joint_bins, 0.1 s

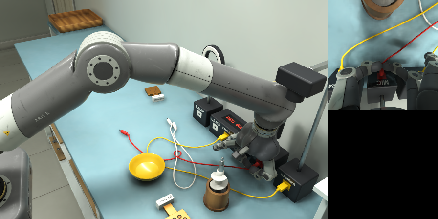R joints 5 52 -9 62 -4 78 -145, 768 -75 41, 5 17 -98, -26 95 15, 0, tips 0 -16 159, 30 112 167, 0 7 160, -30 113 167. Torso joints 622. Base. Camera 318 -575 689, 28 77 -57, 94 -34 0

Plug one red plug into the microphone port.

129 129 129 127 128 127 126 0 128 128 128 128 128 128 128 127 127 128 128 128 128 128 128 128
